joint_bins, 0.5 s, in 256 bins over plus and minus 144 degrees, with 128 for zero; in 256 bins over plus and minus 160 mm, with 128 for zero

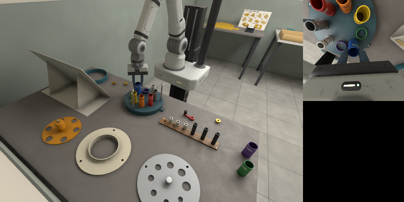R joints 6 17 133 0 29 -51, 427 -37 97, 0 0 -100, 71 -70 0, 34. Torso joints 485. Base. Camera 989 458 578, -64 -44 -63, -60 80 5

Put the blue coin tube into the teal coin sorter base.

128 128 128 128 128 128 114 128 128 128 128
